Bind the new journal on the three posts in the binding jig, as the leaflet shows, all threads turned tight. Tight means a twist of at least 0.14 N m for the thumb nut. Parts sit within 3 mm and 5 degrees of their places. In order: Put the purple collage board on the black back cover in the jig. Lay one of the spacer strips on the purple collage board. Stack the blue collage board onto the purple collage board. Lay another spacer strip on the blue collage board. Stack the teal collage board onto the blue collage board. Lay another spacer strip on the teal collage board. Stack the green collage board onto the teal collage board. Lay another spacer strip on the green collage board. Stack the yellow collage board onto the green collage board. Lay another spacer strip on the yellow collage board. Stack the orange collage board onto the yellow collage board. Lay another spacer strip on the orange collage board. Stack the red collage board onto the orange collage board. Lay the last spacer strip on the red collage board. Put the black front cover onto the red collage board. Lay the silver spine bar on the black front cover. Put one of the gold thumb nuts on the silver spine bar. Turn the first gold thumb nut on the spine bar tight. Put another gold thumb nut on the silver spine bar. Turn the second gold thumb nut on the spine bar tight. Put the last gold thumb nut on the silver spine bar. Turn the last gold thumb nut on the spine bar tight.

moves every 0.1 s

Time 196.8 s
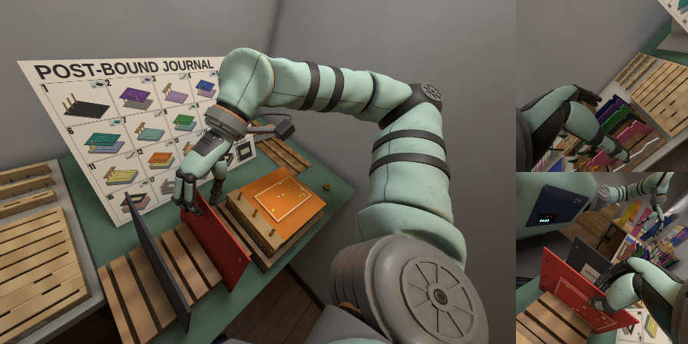C543 R493565293511597478430492429017t512524605i518554605m504554605e575523327 L403544232500600500568500426081t513510603i518411604m503410605e399523146 E456532

hold
hold
hold
Rt500506500i500495500m500495500
hold
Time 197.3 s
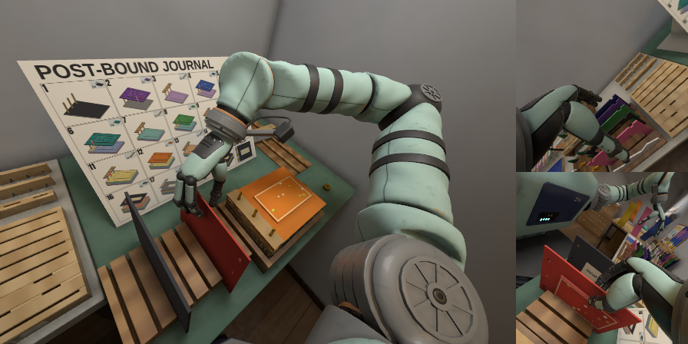C543 R493565293511597478429492430013t512526605i518552606m504552605e575523327 L403544232500600500568500426081t513510603i518411604m503410605e399523146 E456532

Rt500506500i500494500m500495500
Rt500506500i500494500m500495500
Rt500506500i500494500m500495500
Rt500506500i500494500m500495500
